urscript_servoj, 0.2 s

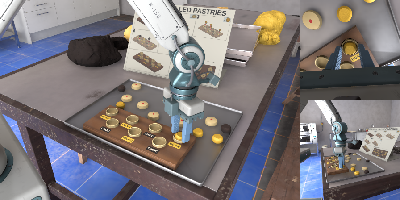R joints 4 37 -18 110 19 36 -24, 519 -150 44, 0 0 -100, -17 -99 0, 36. Torso joints 457. Base. Camera 107 -513 477, 55 65 -52, 76 -65 0
servoj([0.0746, 0.6460, -0.3116, 1.9157, 0.3281, 0.6257, -0.4254])
rq_move(171)
set_torso([0.457])
set_base([0.000, 0.000, 0.0000])

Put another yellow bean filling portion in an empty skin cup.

servoj([0.0829, 0.6364, -0.3136, 1.8738, 0.3048, 0.6756, -0.4437])
set_base([0.000, 0.000, -0.0002])
